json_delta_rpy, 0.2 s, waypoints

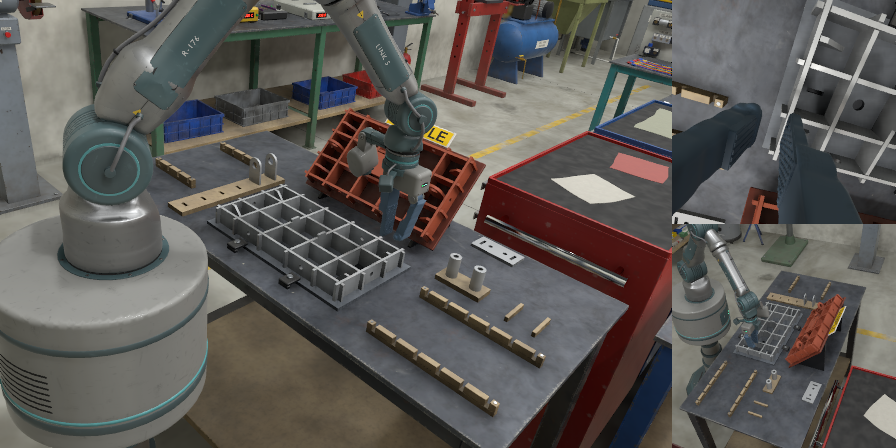R 425 -333 130, 1 0 -100, 25 97 0, 21. Base. Camera -545 -656 692, 80 36 -49, 47 -88 12

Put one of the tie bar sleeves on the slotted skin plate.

{"arm": {"position": {"x": 27.8, "y": -43.5, "z": 7.9}, "rotation": {"roll": 0.0, "pitch": 0.2, "yaw": -0.1}, "grip": 0.28}, "base": {"forward": 0.0, "left": 0.2, "turn_left": 0.0}}
